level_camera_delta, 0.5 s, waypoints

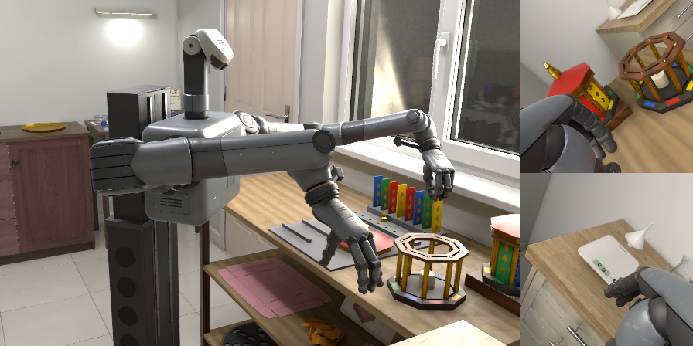R 175 439 909, 0 100 0, 66 0 -75, 96, tips 17 -13 122, 29 106 123, 6 107 125, -18 107 121. L 533 481 1518, 3 100 -8, -32 8 95, 11, tips 17 -34 122, 25 -61 124, 6 -62 124, -13 -40 65. Base. Camera 665, 1 27 96, 100 -2 0

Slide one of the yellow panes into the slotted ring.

R500500500 L543508597498480499507t500505501i500498501m500499501r500500502 B500500500
